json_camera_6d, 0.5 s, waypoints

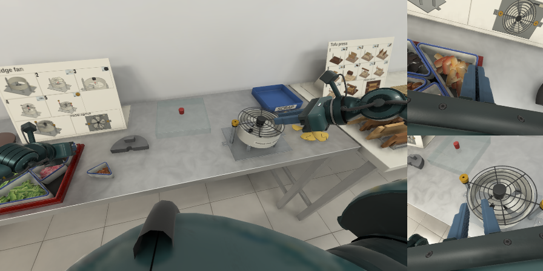R 239 -53 488, -59 4 81, 67 -53 52, 21. L -506 50 602, -16 -3 99, 97 -16 16, 3. Base. Camera 510, 0 -69 -72
{"right": {"position": [0.239, -0.053, 0.488], "rotation": [-0.450, -0.846, -0.286, 0.669, -0.531, 0.519], "gripper": 0.021}, "left": {"position": [-0.506, 0.050, 0.602], "rotation": [-0.155, -0.986, -0.058, 0.974, -0.162, 0.156], "gripper": 0.003}, "base": [0.000, 0.000, 0.000]}

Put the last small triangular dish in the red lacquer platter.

{"right": {"position": [0.240, -0.053, 0.488], "rotation": [-0.450, -0.846, -0.286, 0.670, -0.531, 0.519], "gripper": 0.021}, "left": {"position": [-0.506, 0.048, 0.600], "rotation": [-0.154, -0.986, -0.059, 0.974, -0.162, 0.156], "gripper": 0.018}, "base": [0.000, 0.000, 0.000]}
